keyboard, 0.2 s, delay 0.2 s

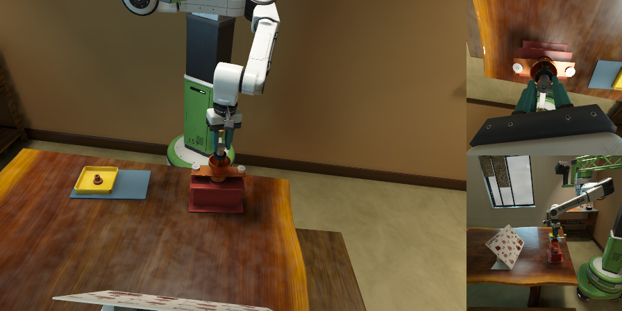R 23 560 769, 0 100 0, -94 0 -33, 32. Base. Camera 800, 7 61 79, 99 -11 0

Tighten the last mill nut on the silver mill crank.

> q22 z8
